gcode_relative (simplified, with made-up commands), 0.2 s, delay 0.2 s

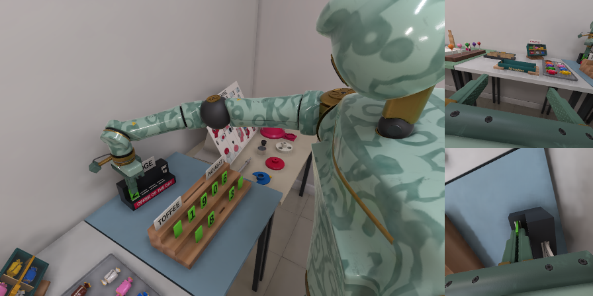R 685 -250 73, -1 0 -100, 86 -52 -1, 3. L 276 376 82, 97 -22 -7, -23 -97 -13, 110. Base. Camera 298 301 645, 13 -82 -56, -99 -16 0

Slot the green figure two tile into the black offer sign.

T1 G91 G1 X0.6 Y0.2 Z5.0 A0.0 B0.0 C0.0 S17.5
